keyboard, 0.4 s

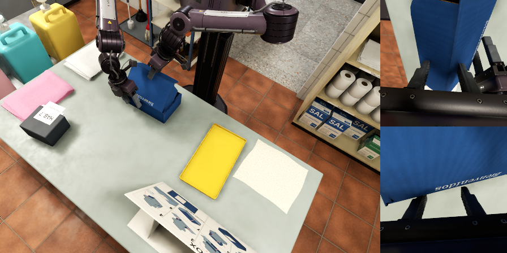R -170 832 622, 32 94 -14, 79 -34 -51, 60. L -79 726 701, -34 94 10, -54 -10 -84, 49. Base. Camera 1749, 8 85 53, 100 -9 0

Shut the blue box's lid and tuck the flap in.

R> d2 f1 w1 L> f23 k13 j9 x1
